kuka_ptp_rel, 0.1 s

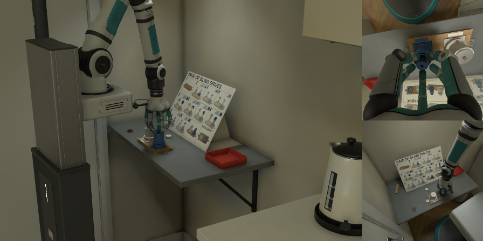R joints -12 26 141 -12 13 3, 371 55 96, 1 -4 -100, 94 35 -1, 34, tips 0 -25 147, 24 -8 146, 15 20 147, -15 20 146, -24 -8 147. Torso joints 787. Base. Camera -678 -1673 792, 53 79 -31, 83 -56 -1

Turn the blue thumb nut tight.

PTP_REL {A1 0.03, A2 -0.03, A3 -0.01, A4 0.20, A5 0.03, A6 -10.99}
GRIP(34.2)
